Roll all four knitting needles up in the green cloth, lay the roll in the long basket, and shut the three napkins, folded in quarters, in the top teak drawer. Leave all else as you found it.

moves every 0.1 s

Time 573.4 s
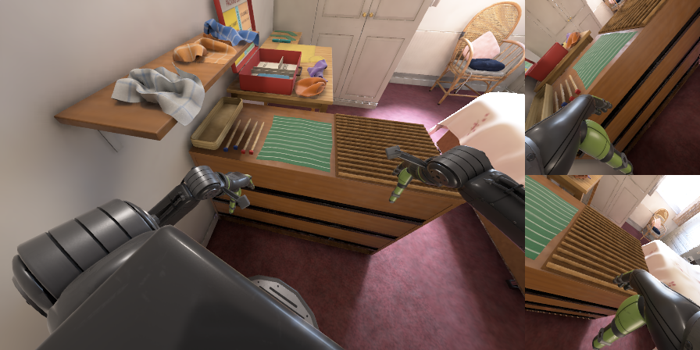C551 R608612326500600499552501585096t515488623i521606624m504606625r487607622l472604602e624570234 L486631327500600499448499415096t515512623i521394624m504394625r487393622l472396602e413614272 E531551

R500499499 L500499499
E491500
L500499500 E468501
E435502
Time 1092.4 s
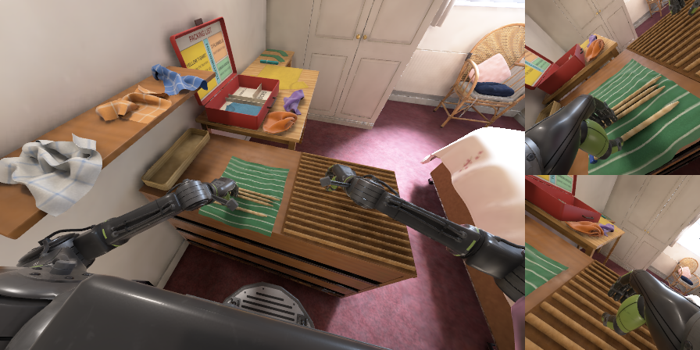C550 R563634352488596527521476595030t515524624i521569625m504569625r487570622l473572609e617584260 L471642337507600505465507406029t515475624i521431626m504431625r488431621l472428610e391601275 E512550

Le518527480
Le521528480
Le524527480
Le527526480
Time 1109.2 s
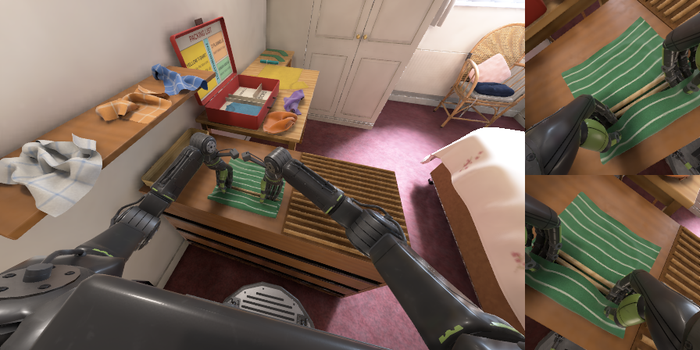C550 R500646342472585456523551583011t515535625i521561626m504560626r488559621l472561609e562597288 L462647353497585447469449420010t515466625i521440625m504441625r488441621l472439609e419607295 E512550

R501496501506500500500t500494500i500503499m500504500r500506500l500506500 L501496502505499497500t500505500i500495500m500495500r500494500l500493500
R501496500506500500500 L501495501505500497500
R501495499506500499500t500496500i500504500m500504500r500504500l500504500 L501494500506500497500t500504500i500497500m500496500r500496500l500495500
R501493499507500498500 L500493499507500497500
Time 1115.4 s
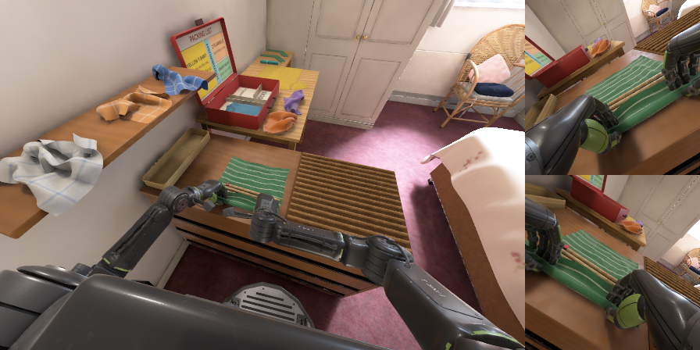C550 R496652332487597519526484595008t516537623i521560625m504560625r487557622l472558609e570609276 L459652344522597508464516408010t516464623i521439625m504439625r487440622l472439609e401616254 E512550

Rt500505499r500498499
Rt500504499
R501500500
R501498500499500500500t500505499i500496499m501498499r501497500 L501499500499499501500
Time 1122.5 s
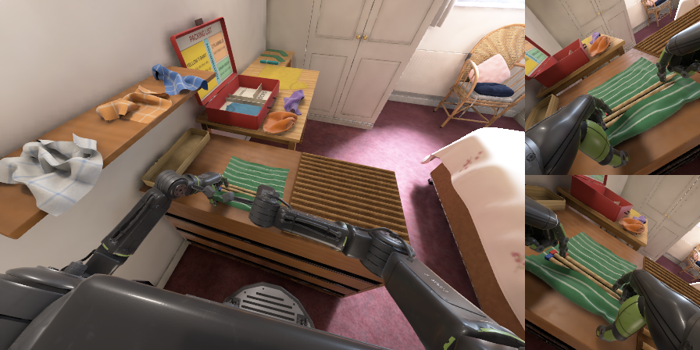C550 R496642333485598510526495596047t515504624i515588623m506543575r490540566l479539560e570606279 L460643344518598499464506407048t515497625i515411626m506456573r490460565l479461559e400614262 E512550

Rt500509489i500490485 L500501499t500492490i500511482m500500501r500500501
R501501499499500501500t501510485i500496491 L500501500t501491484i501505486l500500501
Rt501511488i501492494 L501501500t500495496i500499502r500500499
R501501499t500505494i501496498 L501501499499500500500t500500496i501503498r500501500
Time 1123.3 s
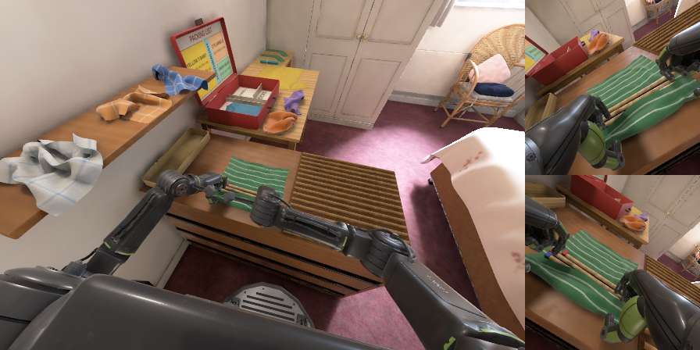C550 R497644333484598508526496596025t516519607i516574608m506543574r490540566l479539560e570606279 L460644345518598497464503407027t516483607i516426608m506456574r490460566l479461560e401614263 E512550

Ri500498500m501500500r499500500 Lt500498499r500500499
R500502499t500499500m500500501 L500502499501500500500t501496500
R500506499501500500500t500502500i500496499m500500498r500500499l500500499 L500506498t500498499i500503499
R500511498t501500500i500501500m499500500r501500500l500500501 L500511498502500500500i500501500
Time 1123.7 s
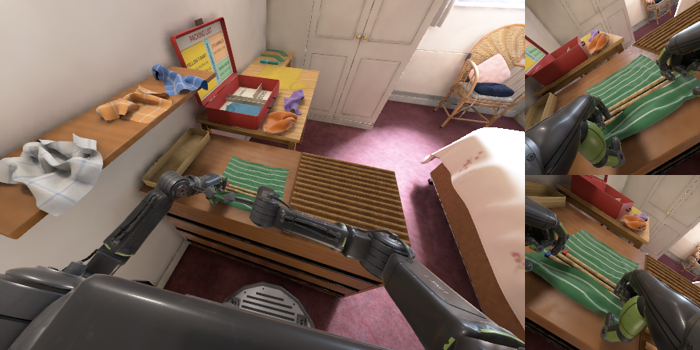C550 R496645333484598508526496596021t516521606i517571607m506543574r490540566l478540559e570607278 L459645344518598497464504407022t516479607i517428608m506456574r490460566l479461560e401614261 E512550

R501513498502500499500 L501513498t500499499i500502499m500500499
R501513498t500499500m500500501r500500501 L501514498502500499500t501500500i500499500m500501500
R500513499502500500500 L500513498
R500512499 L500511499m500500501
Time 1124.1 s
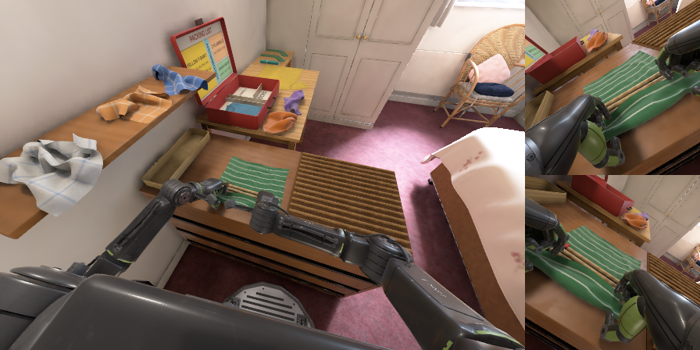C550 R496651332485598511526493596022t517521606i517573607m506543574r490540566l478540560e570609276 L459652344519598500464507407021t517479606i517428607m506457574r490460566l479461560e401615258 E512550

R501509499 L500509500
R501507499e500500500 L500507500
R501507499 L500507499
R501505499 L501506499
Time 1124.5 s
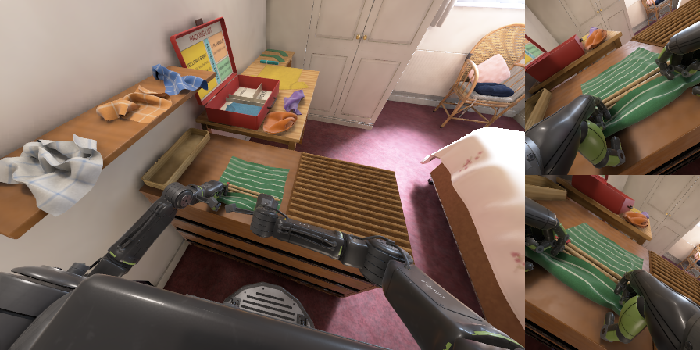C550 R496655332485598512526493596022t516521606i517572607m506543574r490540566l478540560e570610276 L459656344519598500464507407021t517479606i517428607m506456575r490460566l479461560e402616257 E512550

R501506499t500501500i500500501 L501503499t500499500i500501500
Ri500500501l501500499 L501502500m500500499
R501505499t500504499i500498501m500500498r500500498l501500498 Lt500496499i501504499m500500497r500499498l500500498
R501505500t501505500i500497502m500500501r500501500l500499500 L501500502500500500500t500496499r500500497
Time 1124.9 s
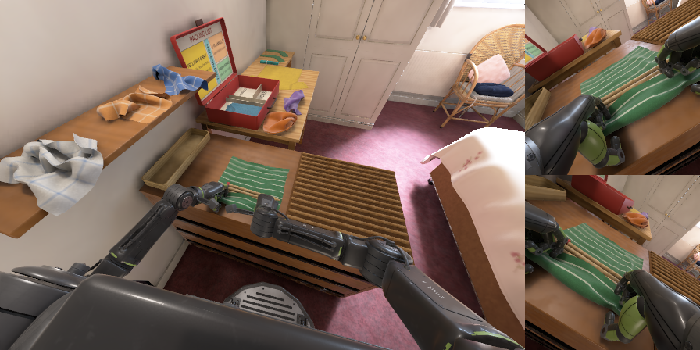C550 R496655333485598512526492596020t517523606i517571605m506543573r490540566l479540559e570610276 L459657344519598500464507407019t517477606i517430607m506456573r490460565l479461559e402616257 E512550

R501505501m500500501r500500501 L501499503501500500500t500496499i500504499m500500497r500500497l501500497
R501505501500500499500i500498503r500500501l500500501 L502499503t500497500m500500497r500500497
R501504501t500502500i500498503 L502499502t500497500i500502500m500500497r500500497l501499498
R501504500t500502500i500498503 L501499502501500500500i500502500m500500497r500500497l500500498
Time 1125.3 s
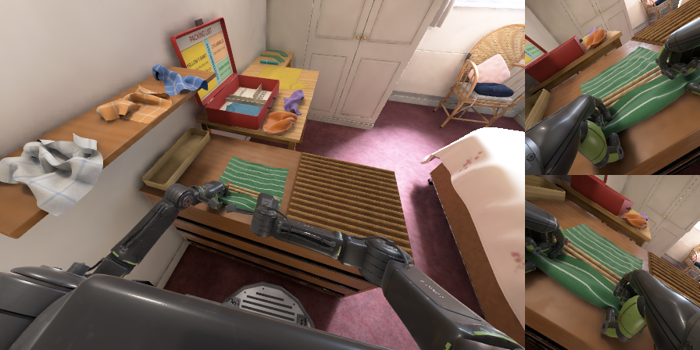C550 R497655334486598514526490596013t517527606i518567605m506543574r490540566l478539560e569610276 L460657345519598501464508407013t517473605i518434606m506456570r490460562l479461556e403616258 E512550

R501505500499500500500t500503500i500498503 L501499502t500498500i500503500m500500497r500500497l500500498
Rt500503500i500498503 Lt500497500i500503500m500500497r500499497l500500498
Rt500499500i499502503 Li500503500m500500497l500499498
R501505498t500502499i499500502m500500498r500500498l500500498 Lt501497500i500503500m500500497l500499498
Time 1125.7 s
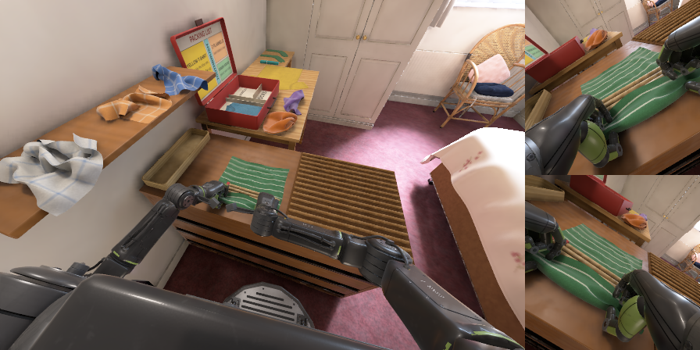C550 R497655335486598514526490596008t517530606i518563605m506543574r490540566l479539560e569610276 L460657346519598502464509407007t517469605i518438606m506456565r490459558l479460553e403617258 E512550

Rt501504498i500498501m500500497r500500497l501500497 Lt501497500m500499498r499499499
Rm500500497r500500497 Lt501501501i500499501m500500510r500501508l500501507
Ri500498502m500500497r500500497l501501497 Lt500498500i500502500m500501509r500501507l501501506
Rt500502500m500500497r500500497 Lt500497499i500503499m500500502r500500501l500500501
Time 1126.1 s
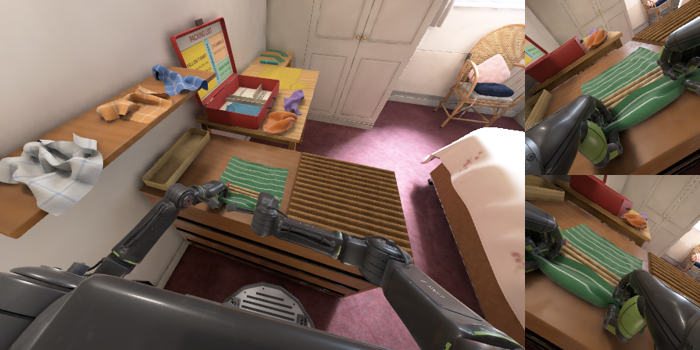C550 R497656335486598514526490596004t518533604i519561604m506543571r490540563l479539557e570610276 L460657346519598502464509407005t518468606i518439607m506457570r490460562l479461556e403617258 E512550

Rm500500497r500500497l500500498 Lm500500497l501499498
Rt500502500i500499502m500500497r500500497l500500498 Lt500496499i500503500m500500497l501500498
Ri500499502m500500497l500500498 Lm500500497r500500497l500499498
Ri500499502m500500497r500501497l500501498 Li500504499m500500497l500500498
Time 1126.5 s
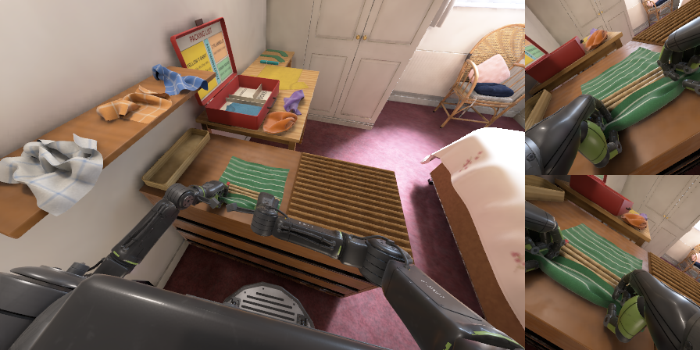C550 R497656335486598514526490596001t518535605i519559604m506544567r490540559l479540554e570610276 L460657346519598502464509407003t518466606i518440607m506457568r490459560l479460555e403617258 E512550

Rt500502500i500499502m500500497l500501498 L501500500i501504498m500500497r500499497l500500498
Rm500501498 Lm500500497l500499498
Rm500501498r500501499l500501499 Lm500499498l500499498
Rt500501500i500499503m500501499 Lt500495498r499499499
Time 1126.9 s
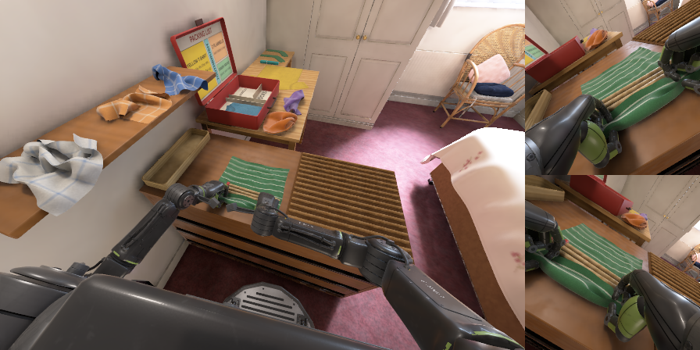C550 R497656335486598514526490596000t518537605i519557603m506544563r490541557l478541552e570610276 L460657346519598502464509407003t518467606i518440607m506456564r490459557l478459552e403617258 E512550

Rt500501500r499501499 Lm500499499
Rr499501499 Lm500499499r500499499
Rt500502500i499500503r500502499 Lr500499499
R500504498i499500502
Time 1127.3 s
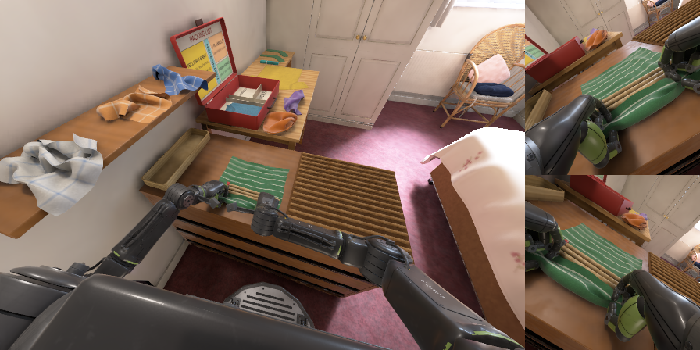C550 R497655335486598514526490596000t518538605i520555604m506545563r490543556l478542551e570610276 L460657346519598502464509407004t517466606i519440607m506455563r490457556l478459551e403617258 E512550

R500501498
R500497498498500500500t500502499i500499502
R500495498
R501493499499500501500
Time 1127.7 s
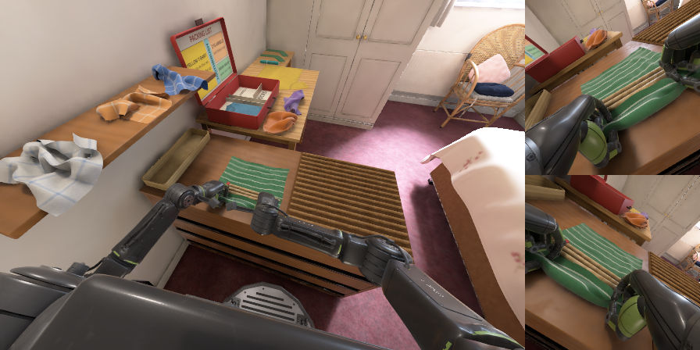C550 R497655334486598512526492596000t518540604i519555606m506545563r490543556l478542551e569609276 L460657346519598502464509407003t517466606i518440607m506455563r490457556l478459551e403617258 E512550

R501494500t500500501i500500501m500500502r499499502l501499501
R501496500t499497501i499503501m500499507r500499503l501499504
R500498499t499495502i499504502m500500508r500498508l500499505
Ri499504501m500499507r500499505l500499504
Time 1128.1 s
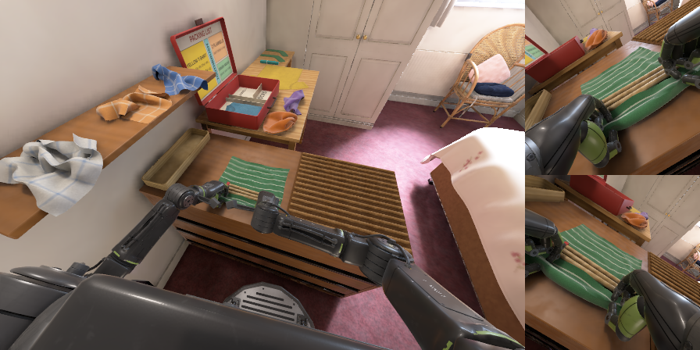C550 R497653334485598511526493596000t518538605i519556607m507544568r490542558l479541554e570609276 L460657346519598502464509407003t517466606i518440607m506455563r490457556l478459551e403617258 E512550

Rm500500505
Rt500495500i499504500r500500502l500500502
Rt500495501i499504500l500500502
Rt500496500r500500502
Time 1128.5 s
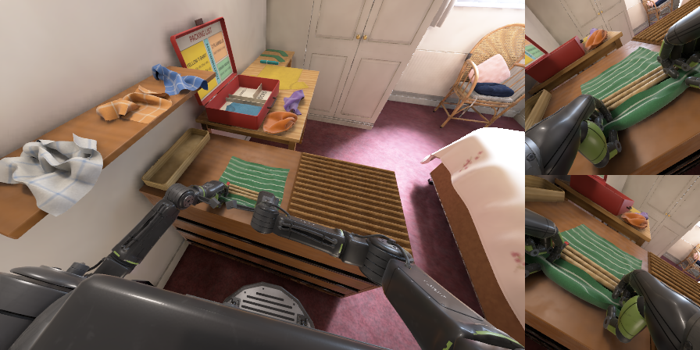C550 R497653334485598511526493596006t517532606i518562608m507544574r490541564l478540558e570609276 L460657346519598502464509407003t517466606i518440607m506455563r490457556l478459551e403617258 E512550

hold
Rt500496500i499504500r500499501l501499501
Rt500495501i499505500r500499501
R500498498t500496500
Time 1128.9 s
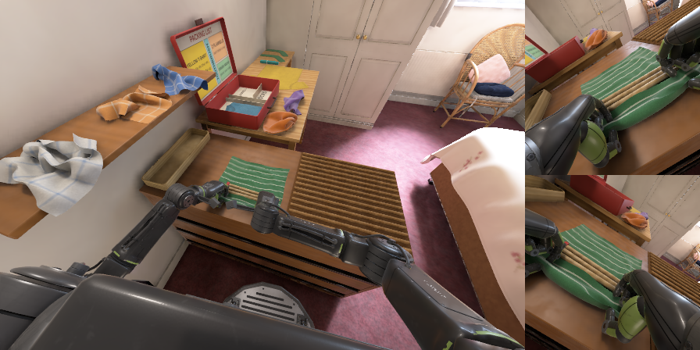C550 R497653334485598511526493596014t517527607i517567608m507544574r490540566l479539559e570609276 L460657346519598502464509407003t517466606i518440607m506455563r490457556l478459551e403617258 E512550

hold
Rt500496500i500504500
Rt499495500i499504500
hold
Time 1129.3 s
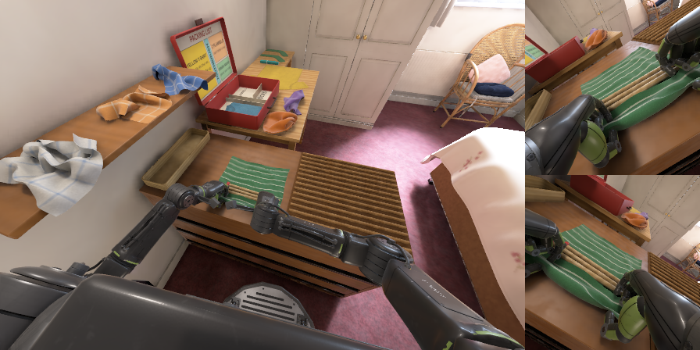C550 R497653334485598511526493596021t517522607i517572608m507544574r490540566l479539559e570609276 L460657346519598502464509407003t517466606i518440607m506455563r490457556l478459551e403617258 E512550

hold
R501500499
R501501499
R501503499
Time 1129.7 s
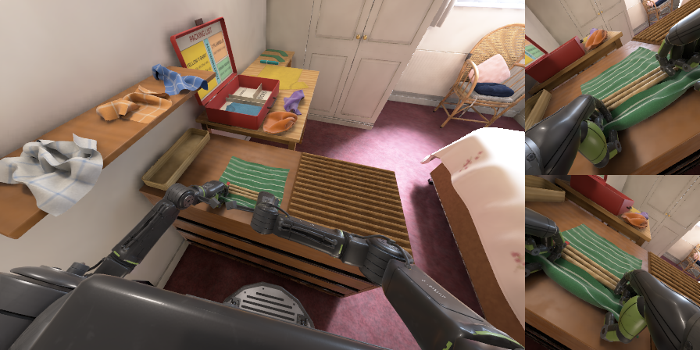C550 R497653334485598511526493596022t516521607i517572608m507544574r490540566l479539559e570609276 L460657346519598502464509407003t517466606i518440607m506455563r490457556l478459551e403617258 E512550

R501505499
R500506499
R500504498
R500502497
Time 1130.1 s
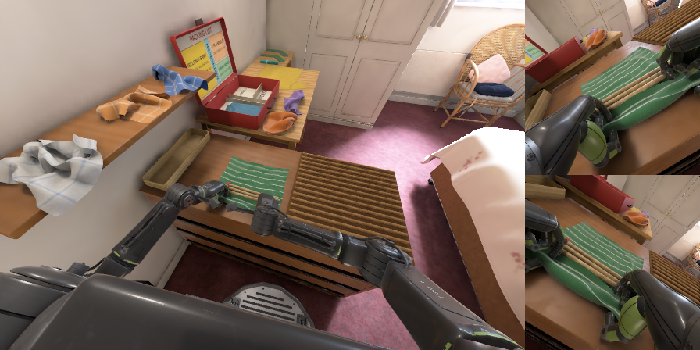C550 R497656333485598511526493596022t516521607i517572608m507544574r490540566l479539559e569610275 L460657346519598502464509407003t517466606i518440607m506455563r490457556l478459551e403617258 E512550

R500501496
R499501495e500499501
R499501496
R500500497
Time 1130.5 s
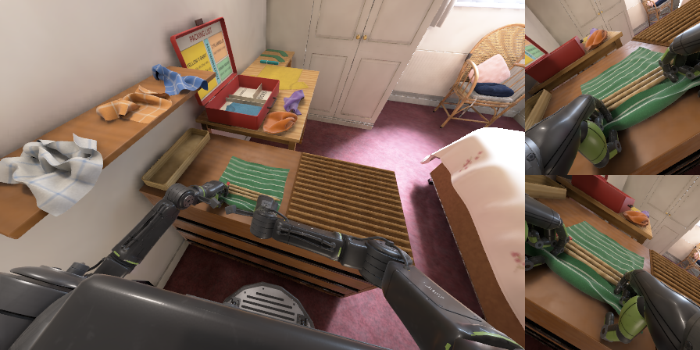C550 R496656332485598512526493596022t516521607i517572608m507544574r490540566l479539559e570610275 L460657346519598502464509407003t517466606i518440607m506455563r490457556l478459551e403617258 E512550

hold
hold
hold
hold
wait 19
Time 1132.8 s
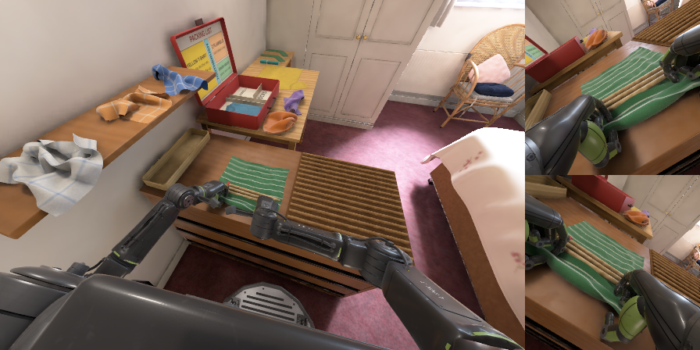C550 R496657332485598511526493596022t516521607i517572608m507544574r490540566l479539559e570610275 L460657346519598502464509407003t517466606i518440607m506455563r490457556l478459551e403617258 E512550

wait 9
R501499500t500502499i500498499
R501499501t501504499i501496499m500500498r500500498l500500498
R502500502t500501500i500499500m499500500r500500501l500500501
R502499502501500500500t500502500i500498500m500500499r500500499l500500499
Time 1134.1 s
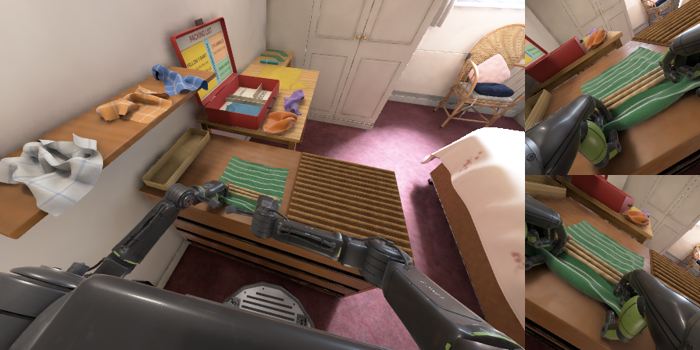C550 R496657332485598511526493596018t517524606i517569607m506544573r490540565l479539559e570610275 L460657346519598502464509407003t517466606i518440607m506455563r490457556l478459551e403617258 E512550

R502499503t500503501i500496501m500500501r500500501l500500501
R501499503501500500500t501504500
R501499502t501504500i501495500
R501499501
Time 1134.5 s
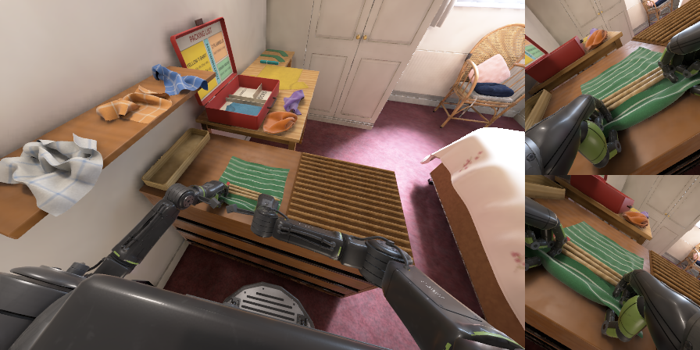C550 R497657334485598513526492596013t517527606i517566608m506544574r490540566l479539559e570610275 L460657346519598502464509407003t517466606i518440607m506455563r490457556l478459551e403617258 E512550

Rt500502500
Rt500502500
Rt500499500i500498500
Rt500501499i500495499m500500498r500500498l500500498
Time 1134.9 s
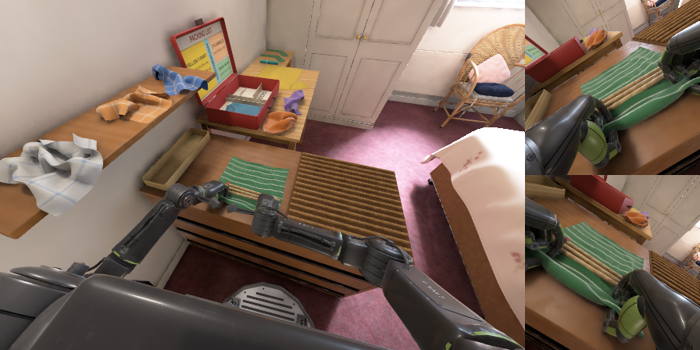C550 R497657334485598513526492596009t517529606i518563608m506544574r490540566l479539560e570610275 L460657346519598502464509407003t517466606i518440607m506455563r490457556l478459551e403617258 E512550

Rt501503498i501494498m500500497r500500497l501500497
Rt501504499i501495498m500500497r500500497
Rt500504499i500496499m500500497r500500497l501501497
Rm500500497r500500497
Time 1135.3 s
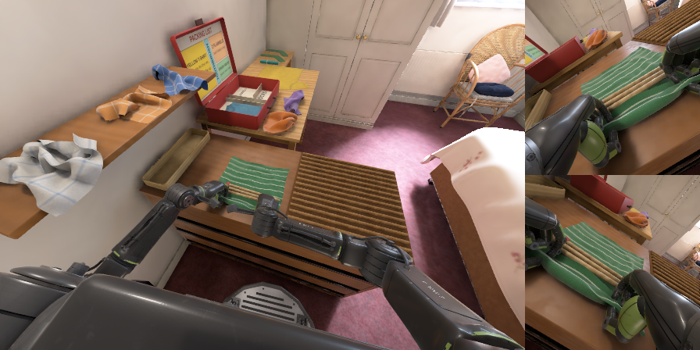C550 R497657334485598513526492596003t518533605i519557607m506544569r490540562l479540556e570610275 L460657346519598502464509407003t517466606i518440607m506455563r490457556l478459551e403617258 E512550

Rt500503499i501497499m500500497r500500497l500500498
Rt500503499i501496499m500500497r500500497l500500498
Rt500503499m500500497l500501498
Ri501495498m500500497r500501497l500501498
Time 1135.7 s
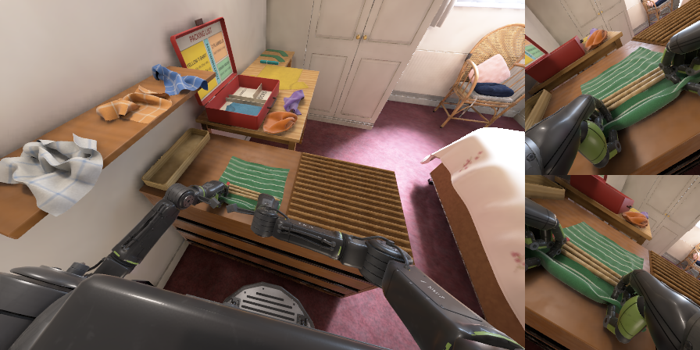C550 R497657334485598513526492596002t518534605i519558608m506544566r490540559l479540553e570610275 L460657346519598502464509407003t517466605i518440607m506455563r490457556l478459551e403617258 E512550

Rt500503499i501494498m500500497l500501498
Rm500501498
Rr499502499l500501499
Rt500504498
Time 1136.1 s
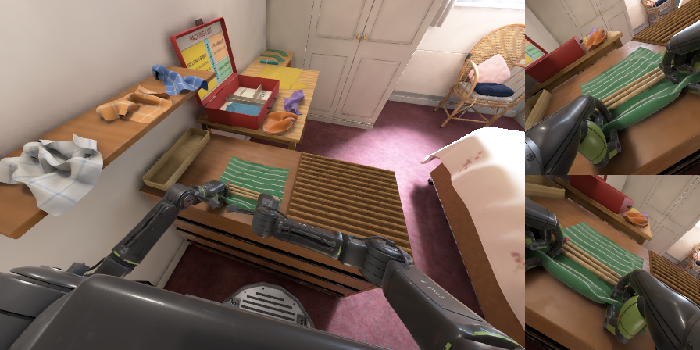C550 R497657334485598513527492596003t518534606i519558609m506545563r490542556l478541551e570610275 L460657346519598502464509407003t517465605i518440607m506455563r490457556l478459551e403617258 E512550

hold
hold
R500498500 L501497499
R501497500i501493497 L501496499499500500500
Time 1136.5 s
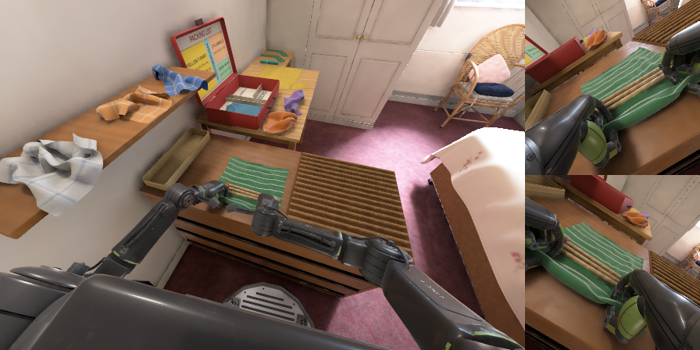C550 R497656334485598513527492596002t518534606i519557608m506545563r490543556l478542551e570610275 L460656346519598502464509407002t517465605i519440607m506455563r490457556l478459551e403617258 E512550

R501496500i500494497 L500496500t501497499
R501495500499500500500m500500501l500500501 L500495500
R501494500t500505498i501494497 L500495500499500501500i500504499
R501493501498500500500 L501494500498500501500t500497499
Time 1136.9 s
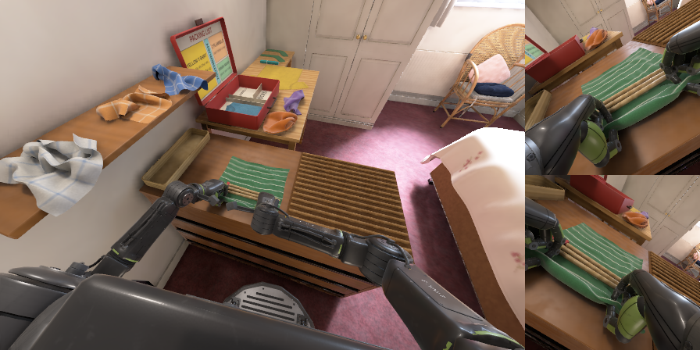C550 R497655334485598512526493596002t518534606i518557608m506545564r490543556l478542552e570609276 L460655346519598500464507407001t518465606i519442607m506455563r490457556l478459551e403616259 E512550

R501493502497500501500m500500499l501500499 L502492501497500501500
R501492503496500501500 L502491503496500502500t500496498i501504498
R502491504495500502500 L502491504495500502500
R502491504495500502500 L502491503495500502500t500497499
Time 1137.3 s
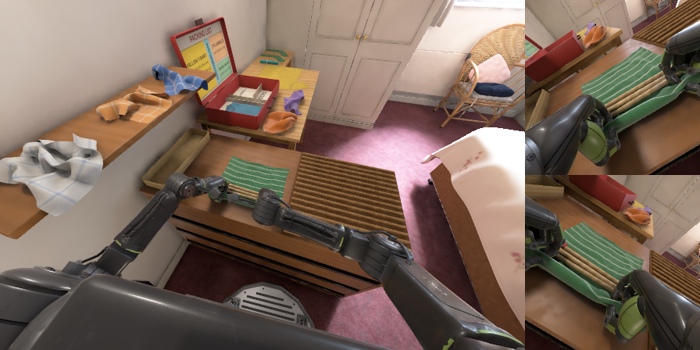C550 R497651336483598505527500596002t518534607i519556608m506545563r490543556l478542551e570608278 L460652347516598494464500407000t518462604i519446605m506455563r490457556l478459551e403615264 E512550

R502493503496500501500 L502492502496500502500i500501500
R501495501 L501495501498500501500
R501497499499500500500 Lt500498500i500502500
hold
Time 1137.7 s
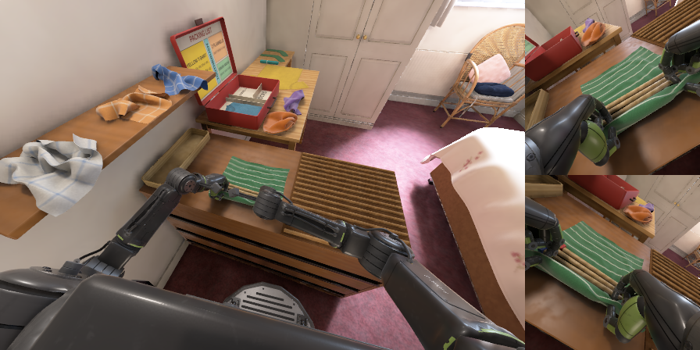C550 R498650336483598501527503596002t518534607i519556608m506545563r490543556l478542551e570607279 L461650348515598491464497407000t518460605i519446606m506455563r490457556l478459551e404615267 E512550

Li500502500
Lt500497499
Li500503499
hold
Lt500498499i500502499m500500501r500500501l500500501
L501498499501500500500t500501500i500499500m500500502r500503503
L501498498502500499500t500507501i499493501m500501506r500502506l500501505
L501498498503500499500t500505501i499496501m500501510l501502507
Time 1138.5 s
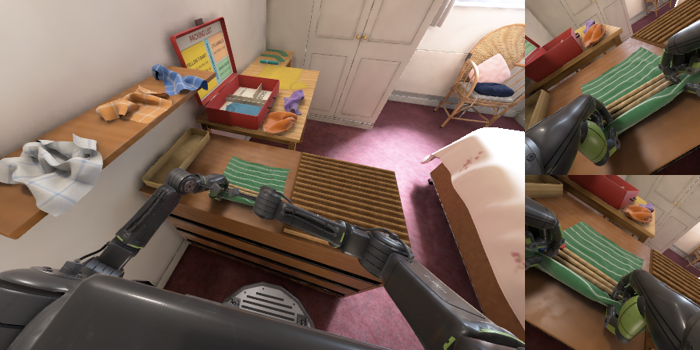C550 R498650336483598501527503596002t518534607i519556608m506545563r490543556l478542551e570607279 L461650348515599492464498407000t518461605i519445607m506455564r490459558l478459552e404615266 E512550

L500497497503500499500t500510501i499490501r500500503
L500497497504500499500t500504501i500497501m500500505r500500502l501501503
L501497498504500498500t499509500i499491500r500500502
L501497498504500498500t500503500i500498500r500500502l500500501
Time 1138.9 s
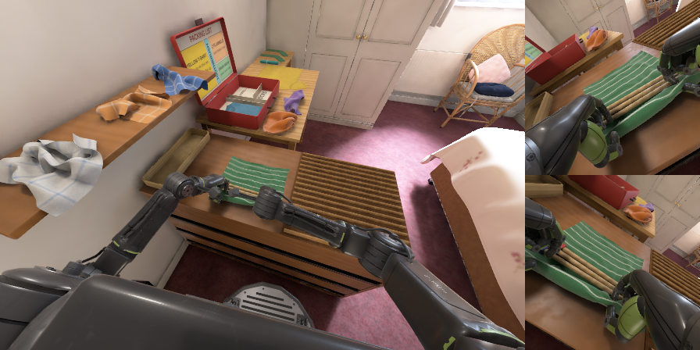C550 R498650336483598501527503596002t518534607i519556608m506545563r490543556l478542551e570607279 L461649347518598497464504407010t517471607i518436608m506456574r490460564l479461559e403615263 E512550

L500498497506500498500t500506500i499494499r500500502
L500497496508500497500t500502500i499498500r500500502
L501497496510500496500t499503500i499496500
L500497496512500496500
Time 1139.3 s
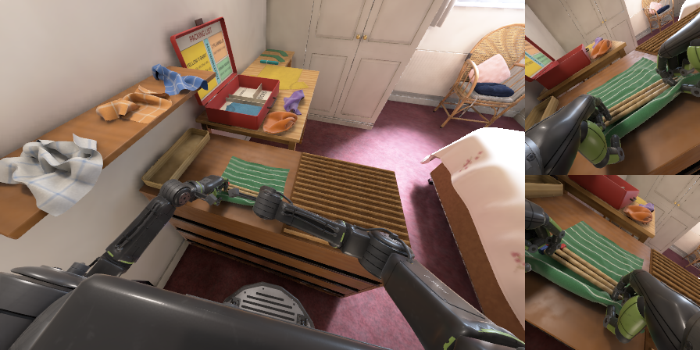C550 R498650336483598501527503596002t518534607i519556608m506545563r490543556l478542551e570607279 L461649347522597509464516408017t517476607i517430608m506456574r490460566l478461560e402616257 E512550

L500498495513500495500t500502500i500498500
L500497496514500495500t500502500i500498500
L501498497512500496500
L500498497509500496500
